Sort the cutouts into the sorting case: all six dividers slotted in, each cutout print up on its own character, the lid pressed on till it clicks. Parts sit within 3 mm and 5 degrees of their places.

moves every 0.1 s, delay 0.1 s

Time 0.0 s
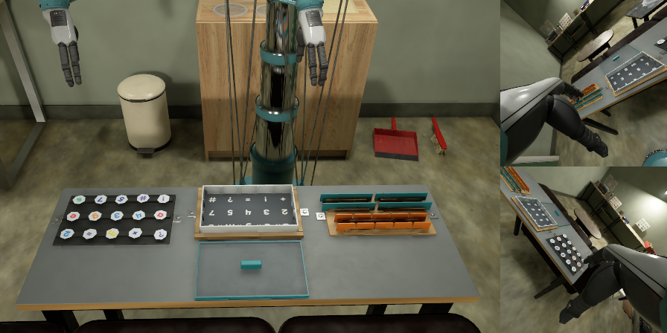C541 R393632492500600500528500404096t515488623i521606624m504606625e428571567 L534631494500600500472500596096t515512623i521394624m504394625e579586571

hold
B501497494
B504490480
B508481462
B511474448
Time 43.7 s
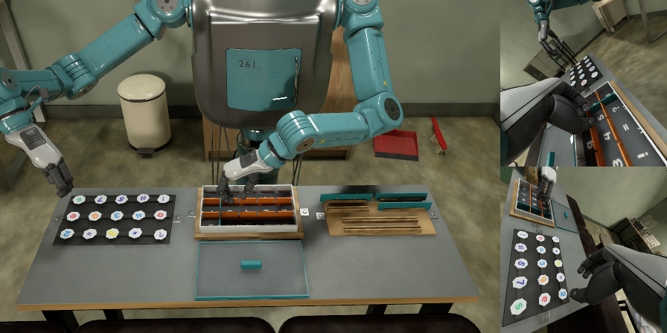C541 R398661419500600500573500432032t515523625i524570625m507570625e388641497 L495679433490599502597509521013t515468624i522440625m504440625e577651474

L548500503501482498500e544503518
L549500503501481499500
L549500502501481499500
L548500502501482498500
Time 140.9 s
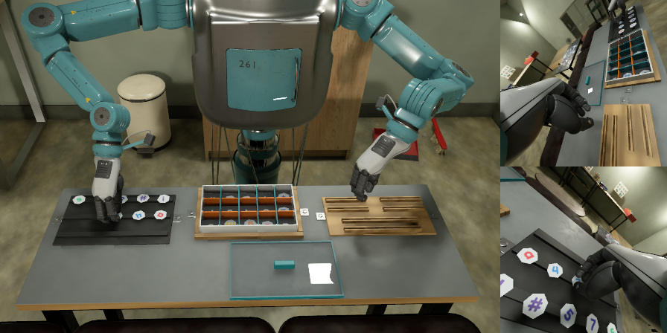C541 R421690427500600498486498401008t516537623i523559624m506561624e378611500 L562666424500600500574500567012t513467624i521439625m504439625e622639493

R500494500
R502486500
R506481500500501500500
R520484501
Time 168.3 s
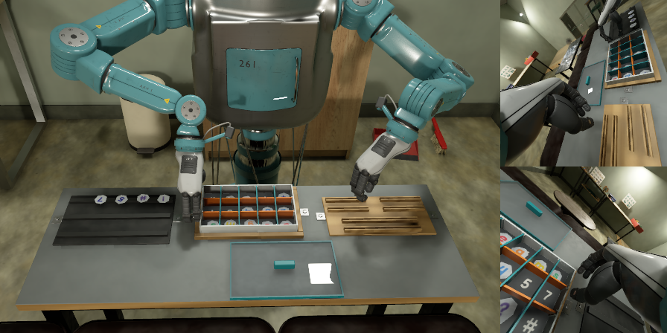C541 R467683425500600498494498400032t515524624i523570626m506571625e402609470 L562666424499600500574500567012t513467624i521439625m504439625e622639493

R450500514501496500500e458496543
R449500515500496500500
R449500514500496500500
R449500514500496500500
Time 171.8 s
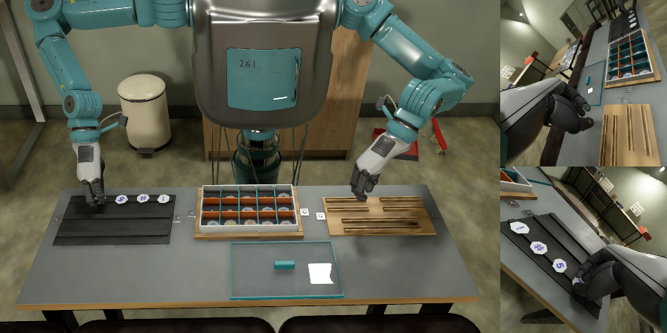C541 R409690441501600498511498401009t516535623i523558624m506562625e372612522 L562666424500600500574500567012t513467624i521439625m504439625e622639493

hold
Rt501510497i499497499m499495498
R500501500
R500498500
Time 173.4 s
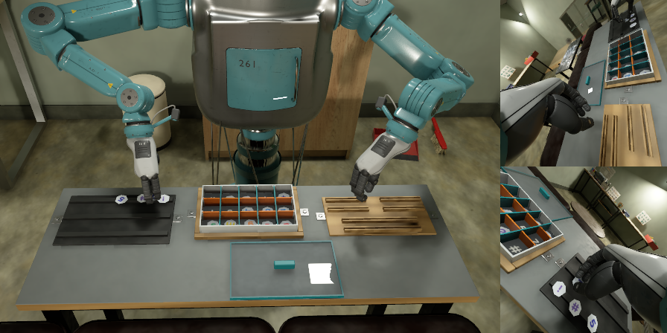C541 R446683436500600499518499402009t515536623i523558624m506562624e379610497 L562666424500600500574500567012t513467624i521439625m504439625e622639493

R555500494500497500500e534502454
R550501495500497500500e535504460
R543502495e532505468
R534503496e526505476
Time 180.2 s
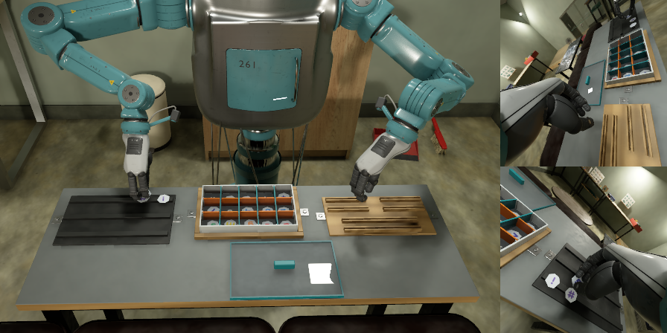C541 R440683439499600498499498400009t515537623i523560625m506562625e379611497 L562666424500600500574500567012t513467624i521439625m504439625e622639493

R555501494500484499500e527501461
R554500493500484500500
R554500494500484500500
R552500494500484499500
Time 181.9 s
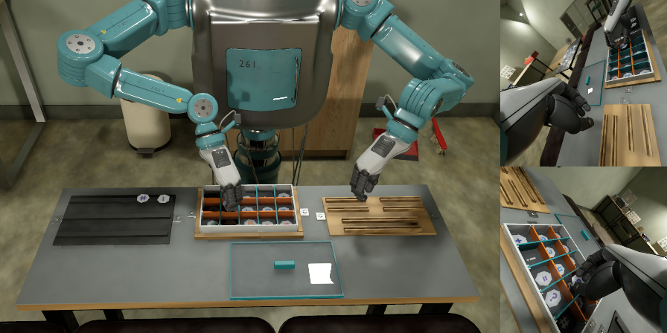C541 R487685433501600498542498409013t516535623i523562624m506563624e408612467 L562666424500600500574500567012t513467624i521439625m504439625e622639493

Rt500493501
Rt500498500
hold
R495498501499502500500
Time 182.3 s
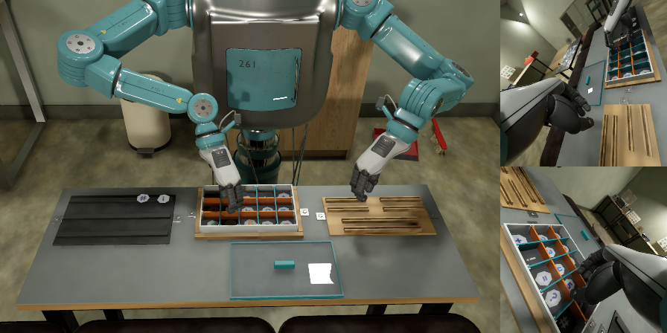C541 R487685433501600498542498409032t515523625i523570625m506570625e408612467 L562666424500600500574500567012t513467624i521439625m504439625e622639493

R485495502499506500500
R474494503498510500500
R464495504497512499500
R455498504497515499500e469500525
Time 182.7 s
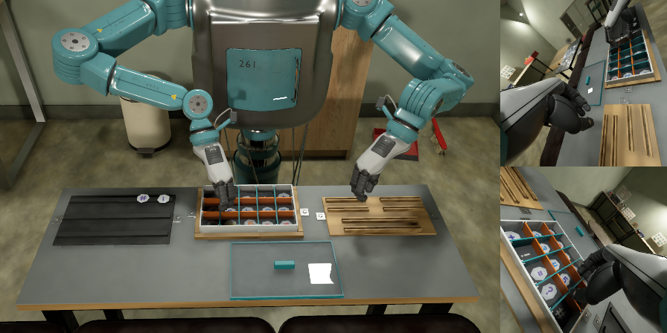C541 R482683434500600497535497406032t515524624i523570625m506570625e403612469 L562666424499600500574500567012t513467624i521439625m504439625e622639493

R449499503497517500500e469499528
R446500503497518500500e470499531
R446500504497518500500
R446500503497518500500
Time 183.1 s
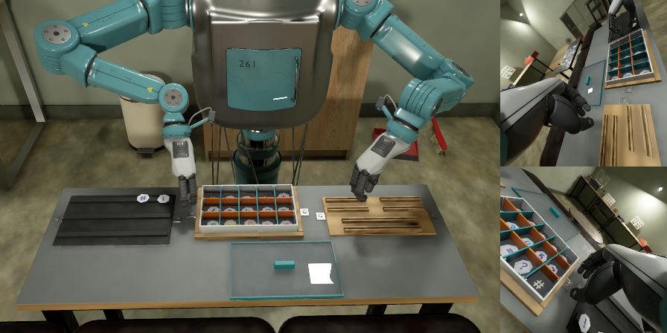C541 R461682435500600492512492401032t515524624i523570625m506570625e390613481 L562666424499600500574500567012t513467624i521439625m504439625e622639493

R447500503497518500500
R452503503497516500500
R460506502497514500500
R473511501498510500500
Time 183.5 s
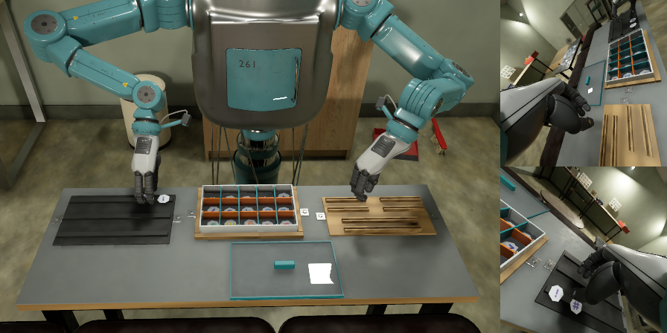C541 R439683436498599487487487402032t515524624i523570625m506570625e380614496 L562666424499600500574500567012t513467624i521439625m504439625e622639493

R488514501
R497514501
R500511500
R501507499e503499494
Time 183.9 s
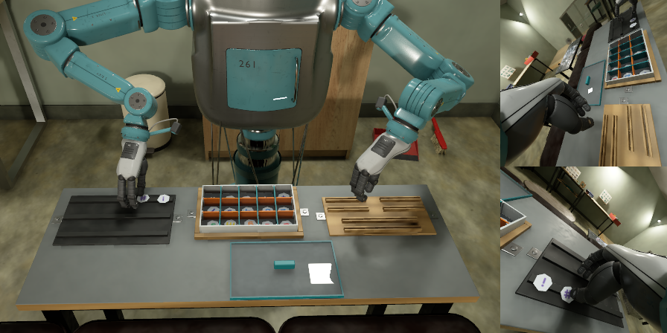C541 R432688437497599486478485403032t515524624i523570625m506570625e378615500 L562666424500600500574500567012t513467624i521439625m504439625e622639493

R501504498
R500504496t501499500
R499503496
R499501497
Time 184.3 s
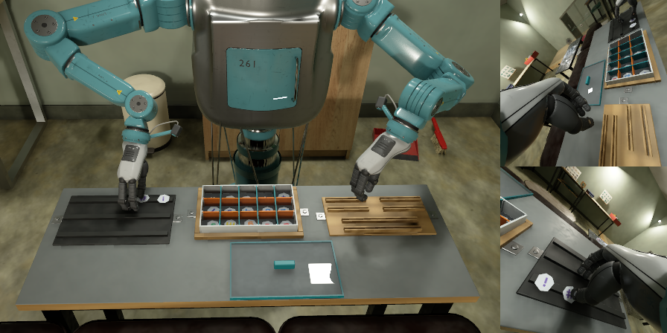C541 R432689436498599486479486403031t514524624i523570625m506570625e379615498 L562666424500600500574500567012t513467624i521439625m504439625e622639493

R500497499t501498501
R501495502501500500500
R502496507504500499500
R503498512507500499500t500501500
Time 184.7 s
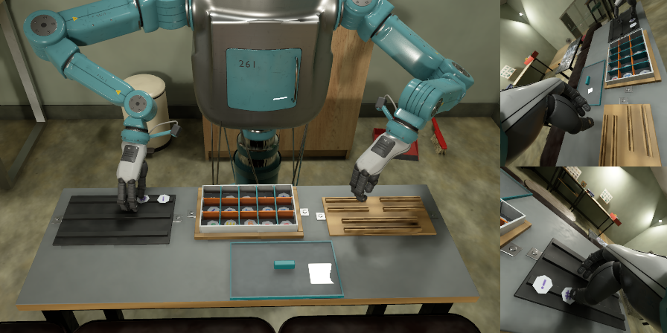C541 R432688436498599487479486403033t516523625i523570625m506570625e379615498 L562666424500600500574500567012t513467624i521439625m504439625e622639493

R503499514508500498500
R502499511507500499500
hold
R501500501
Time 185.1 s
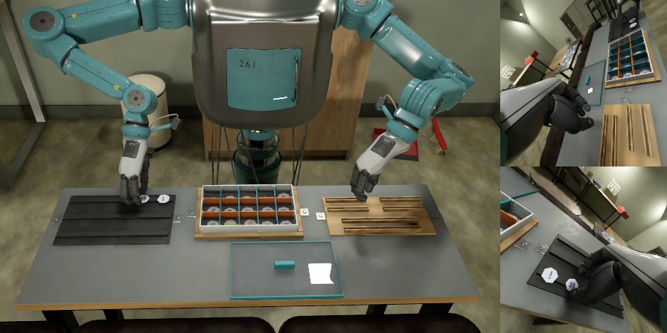C541 R433687441499600497478497402032t516523625i523570625m506570625e378613500 L562666424500600500574500567012t513467624i521439625m504439625e622639493

hold
hold
R500505500
R501510500501500499500
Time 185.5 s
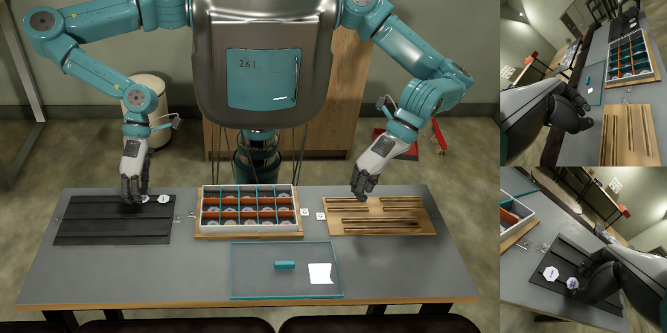C541 R434687441499600498478497402032t516523625i523570625m506570625e378613499 L562666424500600500574500567012t513467624i521439625m504439625e622639493

R501510500
R500506500
R499503500
hold
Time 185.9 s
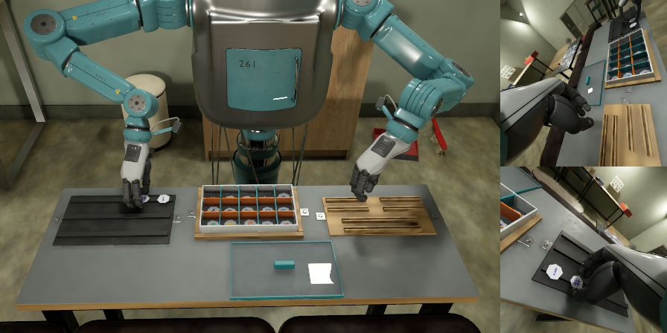C541 R434690441500600498478499402032t516523625i523570625m506570625e379614499 L562666424500600500574500567012t513467624i521439625m504439625e622639493

hold
hold
Rt499506500i500496500m500496500
hold
Rt500506500i500496500m500496500
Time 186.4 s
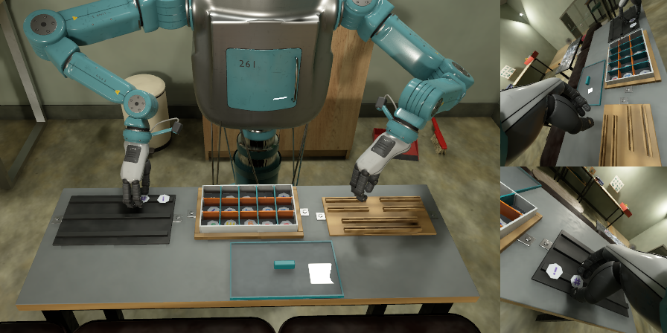C541 R434691441500600498478498402028t515526625i523569625m506569625e379615499 L562666424500600500574500567012t513467624i521439625m504439625e622639493

Rt500505500i500496500m500496500
Rt500505500i500496500m500496500
Rt500501499i500501500m501500500
Rt501506498i500499499m500498499
Rt501507498i500498499
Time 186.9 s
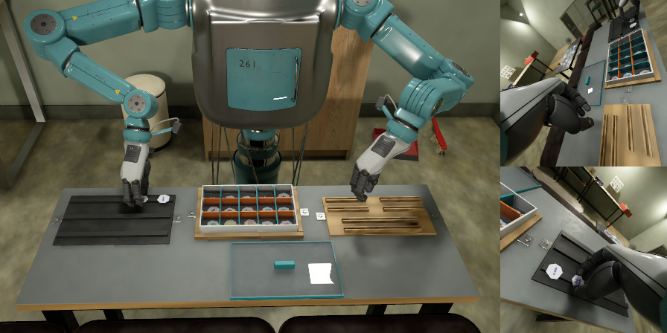C541 R434691441500600498478498402020t515530625i524565625m506565625e379614499 L562666424500600500574500567012t513467624i521439625m504439625e622639493

Rm500497499
hold
hold
Rt500504499
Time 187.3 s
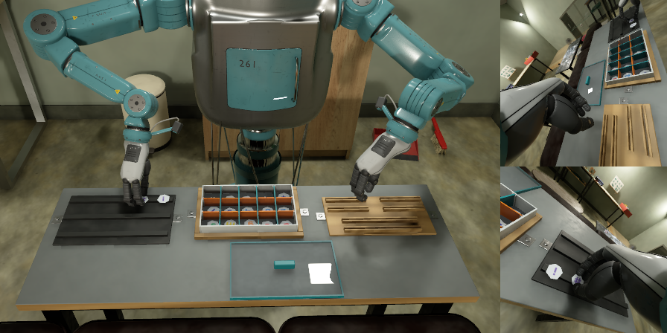C541 R434690441500600498478498402015t516534624i524564625m506564625e379614499 L562666424500600500574500567012t513467624i521439625m504439625e622639493

Rt500504499i500498500m500498500
Rt500504499i499497500
Rt500504499m500497499
Rt500505498i499497499
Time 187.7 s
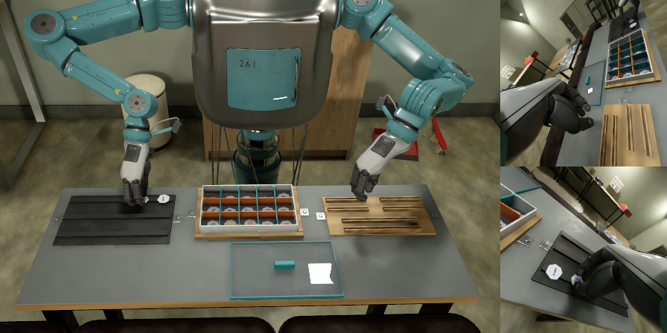C541 R434690441500600498478498402010t516537623i524563625m506563624e379614499 L562666424500600500574500567012t513467624i521439625m504439625e622639493

R500501501t500506498i500497499m500497499
R500500501t501507498i500497499m500496499
R500497500t501508497i500497499
R500493500i499496499m499495498
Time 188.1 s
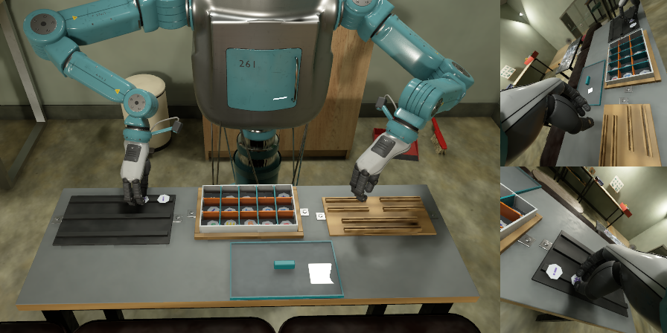C541 R434690442500600498478498402009t516538623i523562624m507563625e379614499 L562666424500600500574500567012t513467624i521439625m504439625e622639493

R502486500
R506481500500499500500
R520484501
R534492503500499500500e517498469
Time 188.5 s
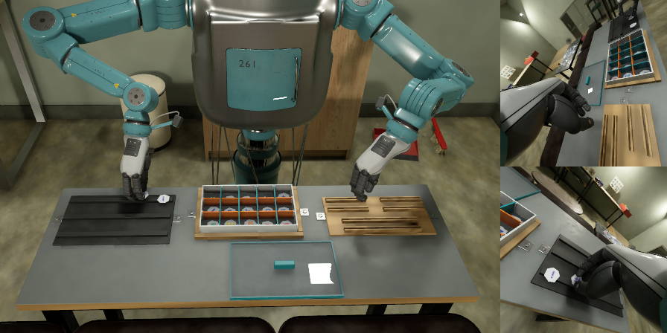C541 R435685442500600498479498402008t516538622i523561625m506562624e378613499 L562666424500600500574500567012t513467624i521439625m504439625e622639493

R546497503500498500500
R551499503500498501500
R553500505
R551500505500498500500e542507458
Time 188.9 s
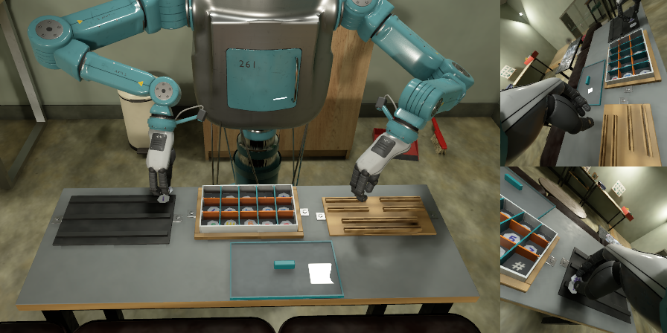C541 R452683443500600498481498402008t516538622i523561625m506562624e388614484 L562666424500600500574500567012t513467624i521439625m504439625e622639493

R544502504e539506467
R536503502e534506475
R526505502
R517506502
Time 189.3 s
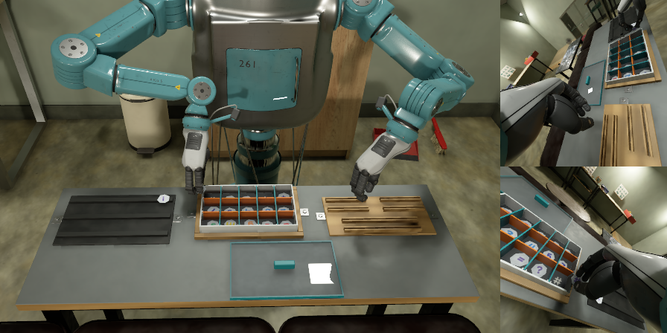C541 R471683445500600498483498402008t516538622i523561625m506562624e404617469 L562666424500600500574500567012t513467624i521439625m504439625e622639493

R509504501
hold
hold
hold
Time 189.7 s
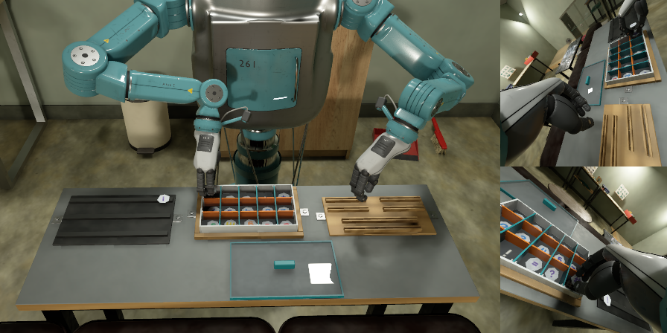C541 R476685445500600498483498402008t516538622i523561625m506562624e409619467 L562666424500600500574500567012t513467624i521439625m504439625e622639493

Rt501507498i500497499m500497499
Rt500498500i500502500m500501500
Rt499489502i501507501m501506501
Rt499485502i501509501m501508501
hold
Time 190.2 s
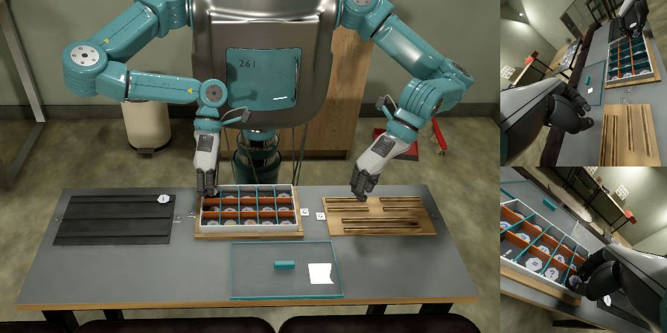C541 R475685445500600498483498402017t515533623i523565625m506565625e409619467 L562666424500600500574500567012t513467624i521439625m504439625e622639493

hold
hold
hold
R494498499500497500500
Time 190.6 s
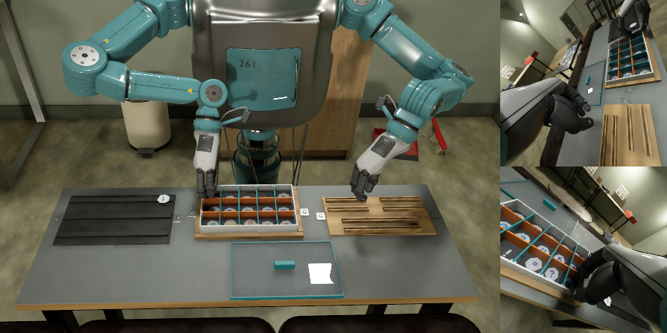C541 R475685445500600498483498402032t515524624i524570625m507570625e409619467 L562666424500600500574500567012t513467624i521439625m504439625e622639493

R485494498500493500500
R472493497500489500500
R461495496500486500500
R454497496500484500500e450484548
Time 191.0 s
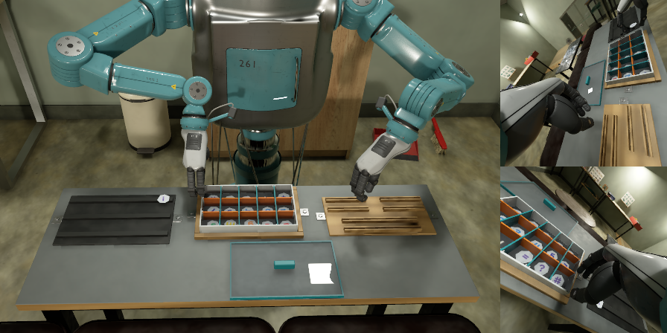C541 R467683444500600498494498400032t515523624i524570625m507570625e401616472 L562666424499600500574500567012t513467624i521439625m504439625e622639493

R450499495500483500500
R457505495500485500500
R471516497500490500500
R486521498500495500500
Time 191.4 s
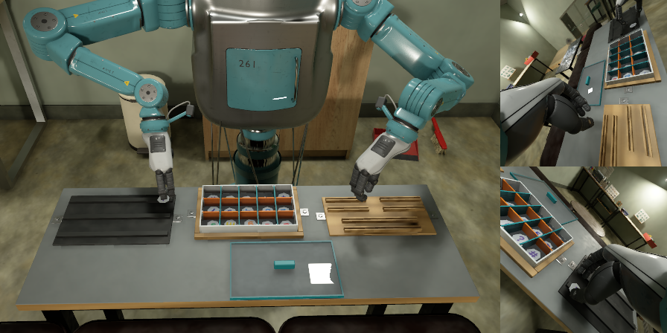C541 R449684442500600498516498401032t515523624i524570625m507570625e382611493 L562666424499600500574500567012t513467624i521439625m504439625e622639493

R495518500
R499511500
hold
hold
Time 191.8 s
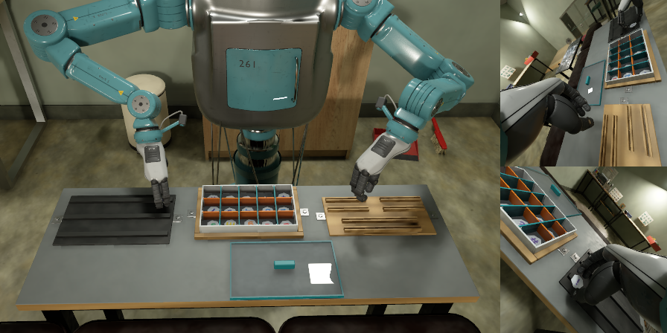C541 R447691442500600498519499402032t515523624i524570625m507570625e380614496 L562666424500600500574500567012t513467624i521439625m504439625e622639493

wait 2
Rt500504500i500497500m500497500
Rt500506500i500495500m500495500
Ri500495500
Rt500505500i500494500m500495500
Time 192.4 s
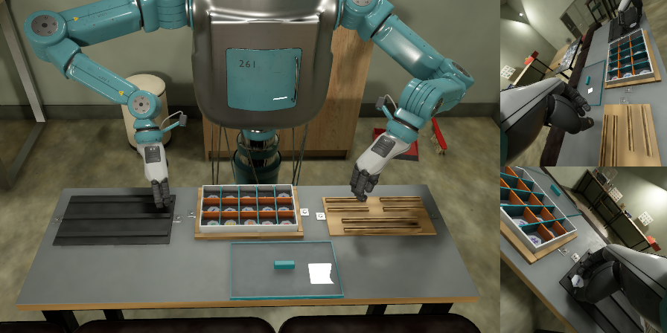C541 R447691442500600498519498402024t515527625i524567626m507567625e381614495 L562666424500600500574500567012t513467624i521439625m504439625e622639493

Rt500505500i500494500m500495500
Rt500499500i500499500m500498500
Rt501506498i499498499m499498499
Rt501507498i499498499
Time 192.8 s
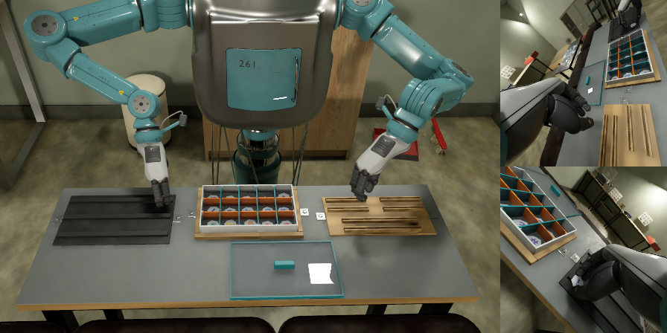C541 R447690442500600498519498402020t515528625i524564626m507563626e381614495 L562666424500600500574500567012t513467624i521439625m504439625e622639493

Rt501509498i499496499m500497499
Rt501506499m500497499
hold
Rt500503499i500497499m500498499
Rt500504499m500497499
Rt500505498i500497499
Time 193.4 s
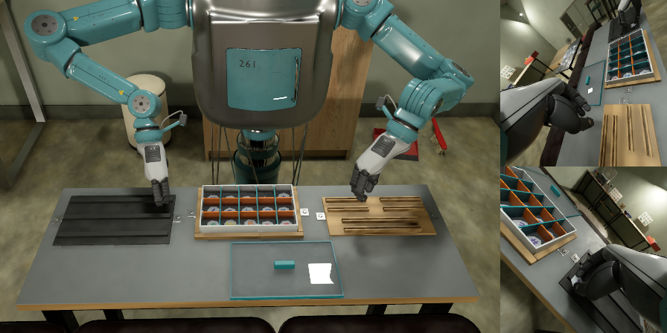C541 R447690442500600498519498402010t515535623i523560624m506561625e380614495 L562666424500600500574500567012t513467624i521439625m504439625e622639493

Rt501506498
hold
Rt501508497i499497499m500496498
R500500500
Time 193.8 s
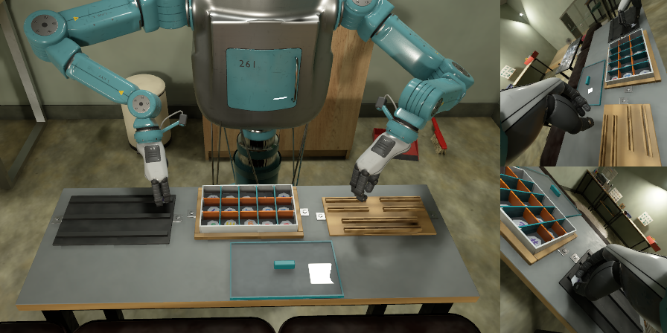C541 R447690442500600498519498402009t516536623i524559624m506561624e380614495 L562666424500600500574500567012t513467624i521439625m504439625e622639493

R500498500t501510497i499496499m500495498
R500496500
R500490500
R502483500500499500500
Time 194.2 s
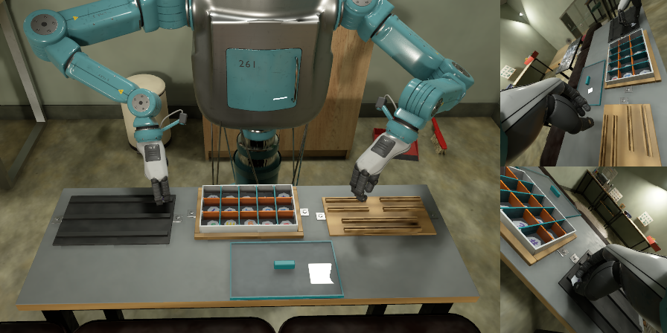C541 R447689442500600498519498402009t516536623i523559624m507561624e380613496 L562666424500600500574500567012t513467624i521439625m504439625e622639493

R511482501
R526488501500499500500e512494478
R540494501500499500500e521497464
R548498502500498500500e531502457
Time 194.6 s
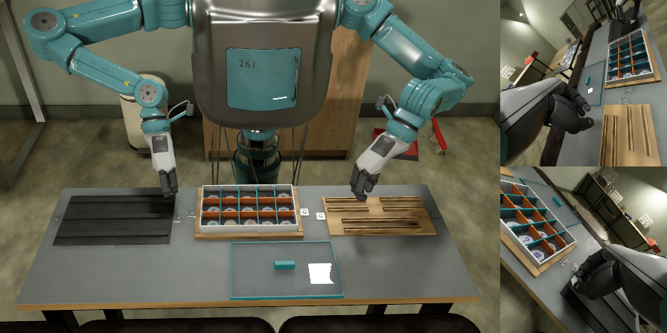C541 R454683442500600498520498402009t516536623i523559625m507561624e382611493 L562666424500600500574500567012t513467624i521439625m504439625e622639493

R552500503e536505456
R552500503500499500500e541506458
R553500503500499500500e545507461
R552501503500498500500e547507466
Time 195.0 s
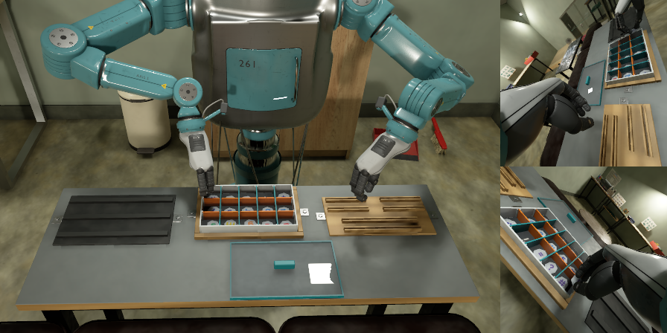C541 R475683443500600498522498402009t516536623i523559625m507561624e397613475 L562666424500600500574500567012t513467624i521439625m504439625e622639493

R552501503500498499500e548507471
R550500502e548506476
R546500503500499500500
R539502502500498500500
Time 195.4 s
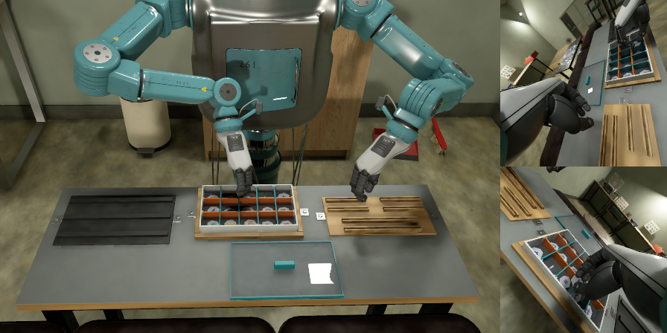C541 R497683445501600499524498403009t516536623i523559625m507561624e417615462 L562666424500600500574500567012t513467624i521439625m504439625e622639493

R530504502
R520505501
R512504501
hold
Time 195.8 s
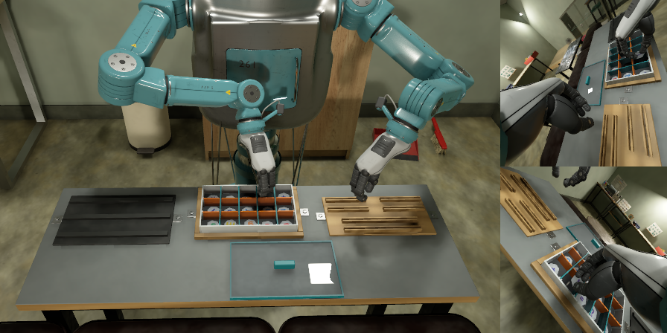C541 R508685445500600499525499403009t516536623i523559625m507561624e430619458 L562666424500600500574500567012t513467624i521439625m504439625e622639493

R501501500
hold
hold
Lt502503500i500497500m500497500
Rt500504498i500499499m500498499 Lt502509500i500492500m500491500
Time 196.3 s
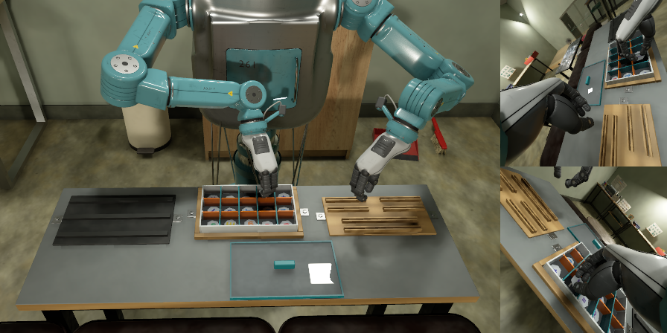C541 R509685445501600499526498403009t516536623i523559625m507561624e432619458 L562666424500600500574500567012t513467624i521439625m504439625e622639493

Rt500495500i500506500m500504500 Lm500492500
Rt500488501i500510501m500509501
Rt499486502i500511501m500509501
Rt500490502
